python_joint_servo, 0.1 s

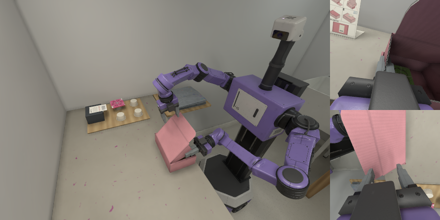R joints 115 3 65 39 3 -137 -5, 584 -80 1051, -23 0 -97, 97 0 -23, 65. L joints 79 35 78 121 -154 -107 137, 559 72 921, 98 4 -18, 4 -100 4, 6. Torso joints 673. Base. Camera 864 459 1562, -33 -72 -61, -92 39 3
right.servo_j([2.014, 0.052, 1.129, 0.674, 0.056, -2.395, -0.086])
right.gripper.move(0.065)
left.servo_j([1.374, 0.616, 1.353, 2.109, -2.681, -1.872, 2.399])
left.gripper.move(0.006)
torso.move(0.673)
base.move(0.000, 0.000, 0.000)

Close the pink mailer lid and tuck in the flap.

right.servo_j([2.018, 0.042, 1.130, 0.767, -0.001, -2.274, -0.082])
left.servo_j([1.371, 0.613, 1.356, 2.106, -2.678, -1.878, 2.402])
left.gripper.move(0.000)
